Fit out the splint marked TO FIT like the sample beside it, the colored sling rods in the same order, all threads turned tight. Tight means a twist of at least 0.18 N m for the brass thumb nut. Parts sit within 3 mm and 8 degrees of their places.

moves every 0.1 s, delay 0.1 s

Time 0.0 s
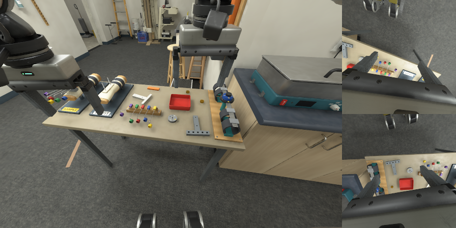C546 R521543316500600500400500496110e588499292 L443552298500600500400500495110e388491251 E498546

hold
B500500503
B500500510
B500500520
R499500500 B500500531
B500500541
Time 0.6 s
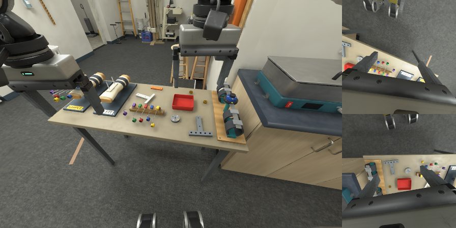C546 R521543316500600500400500496110e588499292 L443552298500600500400500495110e388491251 E498546

R499500500 L499500499 B500500550
B499500557
B499500564
B499500570
R499500500 B500500576
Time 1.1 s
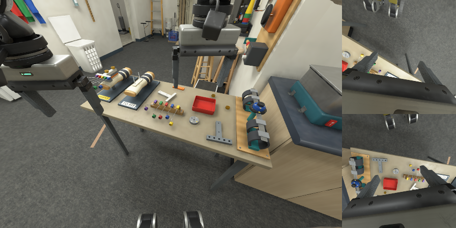C546 R521543316500600500400500496110e588499292 L442552298500600500400500495110e388492251 E498546

B500500579
L499500500 B500500581
B499500582
B499500582
B500500579
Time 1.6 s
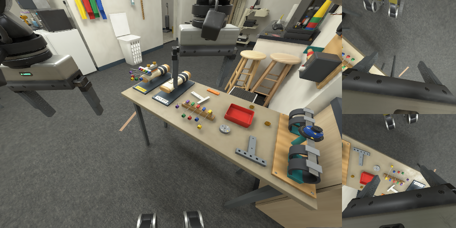C546 R520543316500600500400500496110e588499293 L442552298500600500400500495110e387492251 E498546

B500500576
B500500572
B499500566
B499500559
R501500500 L501500500 B500500551
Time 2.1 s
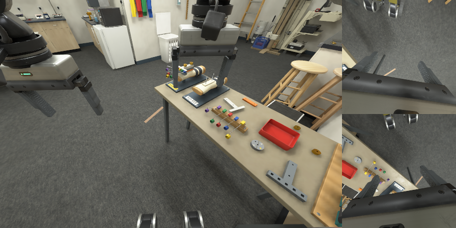C546 R521543316500600500400500496110e588499293 L442552298500600500400500495110e388492251 E498546

B500500543
B500500533
R501500500 L501500500 B500500523
B500500513
L501500501 B502500502
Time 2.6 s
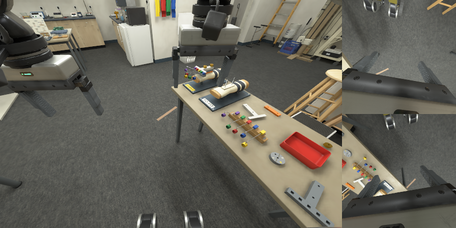C546 R521543316500600500400500496110e588500292 L443552298500600500400500495110e388492251 E498546

R501500500 B511500491
B524499479
L501501503 B537499468
B548498458
B556498451
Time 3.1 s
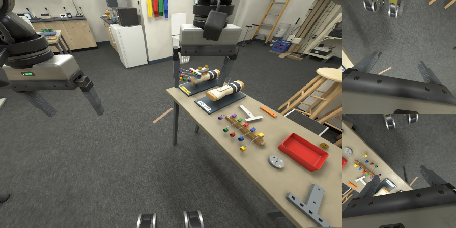C546 R521543316500600500400500496110e588500293 L443552298500600500400500495110e388491252 E498546

R501500500 B561497446
B564497444
B564497444
B561497447
B554497452
